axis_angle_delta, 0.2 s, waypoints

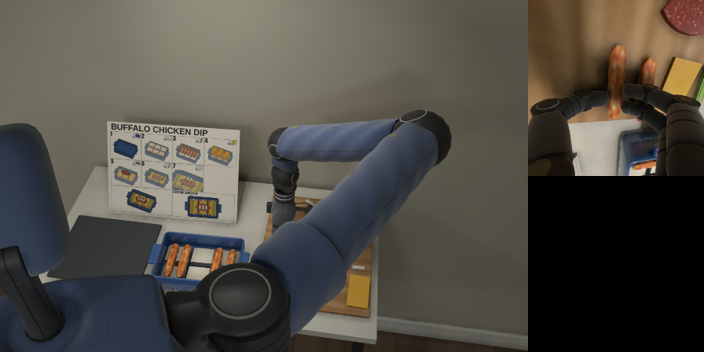R 658 -492 23, -16 7 -99, -89 42 17, 20, tips 0 -23 158, 15 20 159, -15 20 160. Camera -334 -163 1332, 69 -19 -70, -28 -96 -2

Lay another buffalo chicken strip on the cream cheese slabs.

position: 0.0 0.0 0.5; gripper: 1.7; thumb: 0.0 0.2 -0.1; index: 0.0 -0.1 0.0; middle: 0.0 -0.1 -0.1
